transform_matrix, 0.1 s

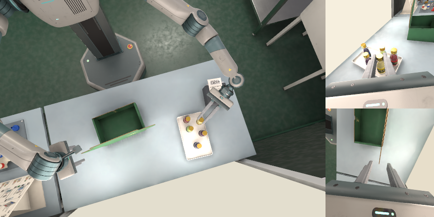R 740 -171 258, -5 0 -100, 100 3 -5, 50. L 779 428 119, 45 -77 -44, -87 -49 -3, 23. Base. Camera 798 202 1132, -14 5 -99, 34 94 0
right matrix: -0.030 0.998 -0.053 0.740 1.000 0.030 -0.002 -0.171 -0.001 -0.054 -0.999 0.258; gripper: 0.050
left matrix: 0.197 -0.869 0.453 0.779 -0.394 -0.494 -0.775 0.428 0.897 -0.026 -0.440 0.119; gripper: 0.023
base: 0.000 0.000 0.000

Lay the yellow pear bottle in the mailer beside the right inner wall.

right matrix: -0.030 0.998 -0.053 0.740 1.000 0.029 -0.002 -0.171 -0.001 -0.053 -0.999 0.258
left matrix: 0.028 -0.929 0.369 0.745 -0.564 -0.319 -0.761 0.416 0.825 -0.187 -0.533 0.168; gripper: 0.000
